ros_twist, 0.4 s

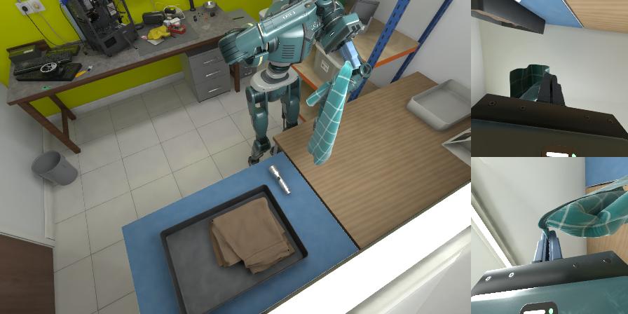R 535 -142 614, 87 0 -49, -49 0 -87, 3. L 528 -75 186, 81 -59 -8, 59 81 0, 2. Base. Camera 908 -689 1021, -50 21 -84, 44 90 -4

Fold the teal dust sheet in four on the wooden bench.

right_twist: {linear: {x: -0.015, y: -0.012, z: -0.031}, angular: {x: 0.00, y: 0.04, z: 0.00}}
right_gripper: {position: 0.002}
left_twist: {linear: {x: -0.004, y: 0.122, z: 0.049}, angular: {x: 0.16, y: 0.12, z: -0.54}}
left_gripper: {position: 0.000}
cmd_vel: {linear: {x: 0.000, y: 0.000}, angular: {z: 0.000}}
